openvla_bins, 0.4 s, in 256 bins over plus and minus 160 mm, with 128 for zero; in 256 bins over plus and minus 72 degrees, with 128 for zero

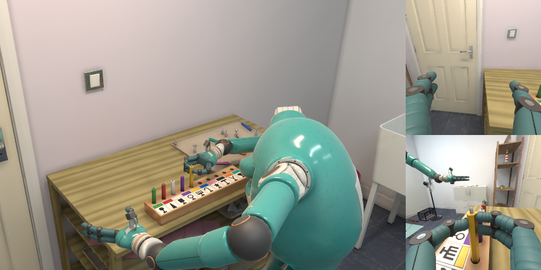R -50 142 1628, -59 38 -72, -81 -29 51, 10, tips 0 -15 129, 12 12 130, -12 12 130. L -276 248 1218, -72 -28 64, 70 -25 68, 126, tips 0 75 145, 12 -74 147, -12 -74 147. Base. Camera 977, 3 -89 -45

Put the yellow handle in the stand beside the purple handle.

128 142 136 128 128 128 0 128 128 128 128 128 128 128 128 128 128 128 128 128 128 128 255 128 128 128 128 128 128 128 128 128 128 128 128
